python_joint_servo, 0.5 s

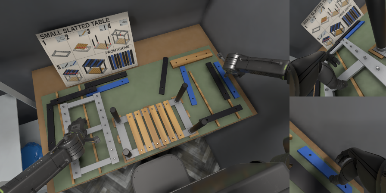R joints 83 63 -122 86 54 -72 130, 468 -499 76, 0 0 -100, 3 -100 0, 40, tips 12 13 105, 20 65 105, 5 65 105, -9 34 55, -18 33 50. L joints 78 71 -118 120 20 -46 84, 441 287 92, 0 0 -100, -100 1 0, 49, tips 12 -8 105, 20 -70 106, 6 -70 105, -8 -34 55, -18 -33 50. Torso joints 848. Base. Camera 212 102 847, 35 -15 -92, -35 -94 2
right.servo_j([1.454, 1.094, -2.126, 1.504, 0.936, -1.261, 2.275])
right.gripper.move(0.040)
right.move_thumb(0.012, 0.013, 0.105)
right.move_index(0.020, 0.065, 0.105)
right.move_middle(0.005, 0.065, 0.105)
right.move_ring(-0.009, 0.034, 0.055)
right.move_little(-0.018, 0.033, 0.050)
left.servo_j([1.364, 1.241, -2.055, 2.098, 0.355, -0.804, 1.468])
left.gripper.move(0.049)
left.move_thumb(0.012, -0.008, 0.105)
left.move_index(0.020, -0.070, 0.106)
left.move_middle(0.006, -0.070, 0.105)
left.move_ring(-0.008, -0.034, 0.055)
left.move_little(-0.018, -0.033, 0.050)
torso.move(0.848)
base.move(0.000, 0.000, 0.000)

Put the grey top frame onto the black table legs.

right.servo_j([1.418, 1.066, -2.119, 1.451, 0.952, -1.249, 2.303])
right.move_middle(0.005, 0.066, 0.105)
right.move_little(-0.018, 0.033, 0.049)
left.servo_j([1.350, 1.234, -2.054, 2.087, 0.341, -0.801, 1.483])
left.gripper.move(0.050)
left.move_thumb(0.012, -0.009, 0.105)
left.move_middle(0.005, -0.070, 0.105)
left.move_little(-0.018, -0.033, 0.049)
